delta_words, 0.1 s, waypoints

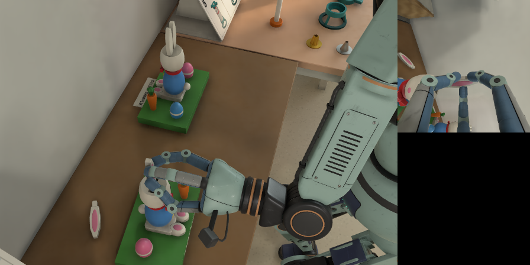R -76 569 354, -97 0 25, 15 -81 56, 21, tips 0 -15 145, 14 9 144, -21 11 147. Base. Camera 807, 0 79 61, 100 0 0

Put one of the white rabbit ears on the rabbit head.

R left 2 down 4 tipaway 0 close 16t499505498i495504499m518489490 B499500500
